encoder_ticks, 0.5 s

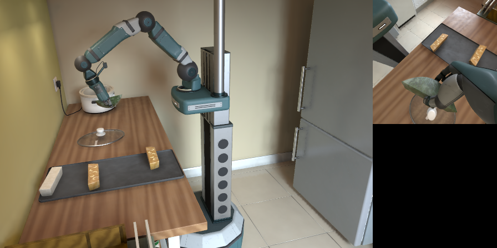R joints -12 33 90 77 -78, 489 60 245, -26 -66 -71, -22 75 -62, 24, tips 15 19 124, 15 72 125, 6 45 63. Torso joints 726. Base. Camera 437 1579 711, -20 -90 -38, -97 24 -4
1912,2426,3076,2921,1156,24,15,19,124,15,72,125,6,45,63,726,0,0,2048

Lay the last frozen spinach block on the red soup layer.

2013,2391,3108,2854,1291,9,18,39,120,17,52,121,6,45,63,726,0,0,2048
